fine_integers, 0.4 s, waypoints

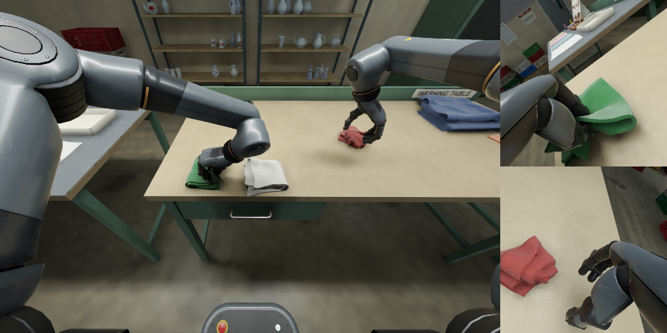R 636 -376 910, 24 10 -96, -44 -88 -20, 55, tips 17 11 124, 27 82 125, 6 82 125, -16 82 121. L 514 124 828, 12 17 -98, -10 -98 -18, 5, tips 16 -33 124, 24 -54 126, 6 -56 125, -13 -50 120. Base. Head 0 45. Camera 130 0 1238, 71 0 -71, 0 -100 0
63633,-37644,91005,-28839,7028,-3228,5452,1695,1117,12364,2679,8240,12472,560,8200,12452,-1575,8222,12107,51444,12398,82811,-29584,1675,-1586,539,1613,-3344,12383,2411,-5447,12598,560,-5621,12524,-1288,-5026,11989,0,0,0,16,7868

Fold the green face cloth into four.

63704,-37621,90972,-28845,7029,-3218,5447,1673,1077,12376,2646,8319,12425,560,8194,12456,-1585,8172,12100,51444,11865,82467,-29787,1673,-1535,7032,1715,-361,12362,2832,-9236,12252,560,-9199,12376,-1644,-8807,12014,-1,0,1,16,7859
